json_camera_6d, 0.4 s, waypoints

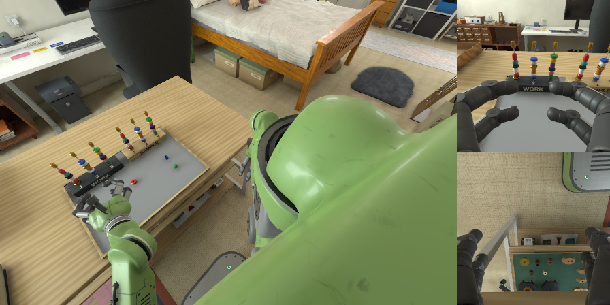R 115 54 797, 0 60 80, -68 59 -44, 126, tips 18 -74 147, 18 74 147, -18 74 147, -18 -74 147. L -385 118 550, -71 -39 59, 68 -58 44, 34, tips 18 25 131, 18 -25 130, -18 -26 131, -18 25 131. Base. Camera 669, 0 -59 -81
{"right": {"position": [0.115, 0.054, 0.797], "rotation": [0.732, 0.547, -0.406, -0.682, 0.588, -0.436], "gripper": 0.126, "thumb": [0.018, -0.074, 0.147], "index": [0.018, 0.074, 0.147], "middle": [-0.018, 0.074, 0.147], "ring": [-0.018, -0.074, 0.147]}, "left": {"position": [-0.385, 0.118, 0.550], "rotation": [-0.177, -0.713, -0.679, 0.684, -0.585, 0.436], "gripper": 0.034, "thumb": [0.018, 0.025, 0.131], "index": [0.018, -0.025, 0.130], "middle": [-0.018, -0.026, 0.131], "ring": [-0.018, 0.025, 0.131]}, "base": [0.000, 0.000, 0.000]}

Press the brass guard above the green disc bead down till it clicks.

{"done": true}
